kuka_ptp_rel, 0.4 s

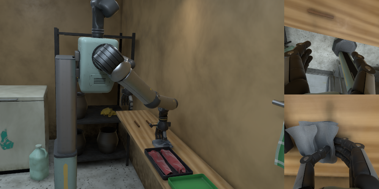R joints 47 -12 -56 39 -71 -59 24, 507 88 17, 1 -4 -100, -5 100 -4, 10, tips 0 -12 142, 23 14 145, 0 15 145, -23 15 145. L joints 99 83 -119 129 -72 -12 -128, 338 387 186, 1 -1 -100, 14 -99 1, 110, tips 0 65 145, 23 -63 147, 0 -63 147, -23 -63 147. Torso joints 930. Base. Camera -122 -1311 691, 31 92 -23, 95 -30 6

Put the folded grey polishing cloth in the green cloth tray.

R: PTP_REL {A1 -0.17, A2 0.37, A3 0.01, A4 0.50, A5 -0.26, A6 -0.02, A7 0.20}
R: GRIP(0.0)
R: SET_thumb({thumb_x 0.0, thumb_y 1.3, thumb_z 0.5})
R: SET_index({index_x 0.0, index_y -1.5, index_z 0.5})
R: SET_middle({middle_x 0.0, middle_y -2.2, middle_z 0.0})
R: SET_ring({ring_x 0.0, ring_y -2.0, ring_z 0.4})
L: GRIP(110.3)
